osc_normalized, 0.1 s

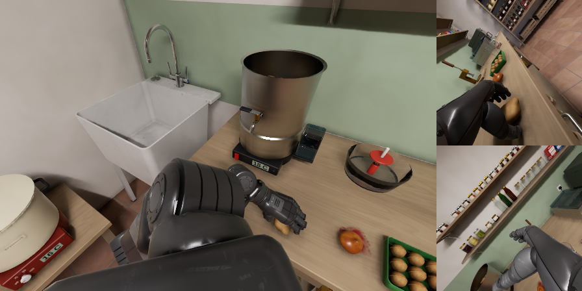R 372 -88 657, -5 99 -13, 100 5 -4, 96, tips 15 -12 123, 21 106 124, 4 106 125, -13 107 122, -28 104 102. L 261 327 23, 29 7 -96, -72 67 -17, 69, tips 15 -5 124, 21 -90 126, 4 -90 125, -12 -89 121, -28 -92 108. Camera 21 82 611, 14 73 -67, 98 -21 -3

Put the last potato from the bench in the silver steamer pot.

[0.000, 0.000, 0.000, 0.000, 0.000, 0.000, -1.00, 0.000, 0.000, 0.000, 0.000, 0.000, 0.000, 0.000, 0.000, 0.000, 0.000, 0.000, 0.000, 0.000, 0.000, 0.000, 0.000, 0.000, 0.000, 0.000, 0.000, 0.000, -0.29, 0.000, 0.012, -0.001, 0.000, 0.009, 0.000, 0.000, 0.000, 0.000, 0.000, 0.000, 0.000, 0.000, 0.000, 0.000]
